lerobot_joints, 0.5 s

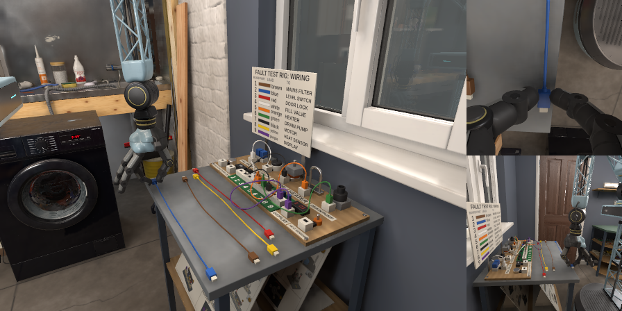R joints -25 50 -1 129 -126 -1 -34, 481 182 41, 0 0 -100, -100 -6 0, 12, tips 0 -19 175, 30 107 170, 0 17 178, -30 111 167. Torso joints 649. Base. Camera 354 -707 447, 40 84 -36, 90 -44 -2
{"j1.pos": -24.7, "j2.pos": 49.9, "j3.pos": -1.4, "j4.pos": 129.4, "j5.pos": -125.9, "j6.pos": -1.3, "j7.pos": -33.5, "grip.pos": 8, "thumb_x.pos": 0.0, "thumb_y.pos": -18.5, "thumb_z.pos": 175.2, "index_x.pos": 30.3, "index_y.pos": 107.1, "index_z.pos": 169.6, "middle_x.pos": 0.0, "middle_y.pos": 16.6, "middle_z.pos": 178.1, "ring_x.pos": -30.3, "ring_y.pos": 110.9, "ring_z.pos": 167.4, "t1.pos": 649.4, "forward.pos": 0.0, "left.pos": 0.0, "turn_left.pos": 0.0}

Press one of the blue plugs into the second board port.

{"j1.pos": -34.7, "j2.pos": 45.6, "j3.pos": -15.5, "j4.pos": 125.1, "j5.pos": -126.7, "j6.pos": -15.2, "j7.pos": -20.7, "grip.pos": 0, "thumb_x.pos": 0.0, "thumb_y.pos": -15.7, "thumb_z.pos": 174.2, "index_x.pos": 30.3, "index_y.pos": 104.9, "index_z.pos": 171.4, "middle_x.pos": 0.0, "middle_y.pos": 10.4, "middle_z.pos": 175.9, "ring_x.pos": -30.3, "ring_y.pos": 105.4, "ring_z.pos": 170.8, "t1.pos": 649.1, "forward.pos": 0.0, "left.pos": 0.0, "turn_left.pos": 0.0}
